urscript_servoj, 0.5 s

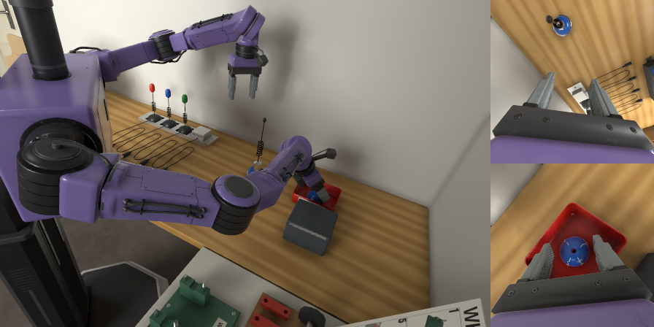R joints 76 19 94 62 29 69 37, 735 -113 44, 61 -2 -79, -4 -100 0, 70. L joints 99 32 106 85 -27 -144 -159, 530 137 283, 0 0 -100, -100 2 0, 60. Torso joints 667. Base. Camera 194 -675 627, 35 74 -57, 93 -35 11
servoj([1.3284, 0.3319, 1.6359, 1.0768, 0.5146, 1.2017, 0.6419]) # right
rq_move(64) # right
servoj([1.7244, 0.5559, 1.8426, 1.4771, -0.4724, -2.5093, -2.7793]) # left
rq_move(93) # left
set_torso([0.667])
set_base([0.000, 0.000, 0.0000])

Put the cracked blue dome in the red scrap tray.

servoj([1.4562, 0.4587, 1.6524, 1.3516, 0.5066, 1.4281, 0.6217]) # right
set_base([0.000, 0.000, -0.0003])
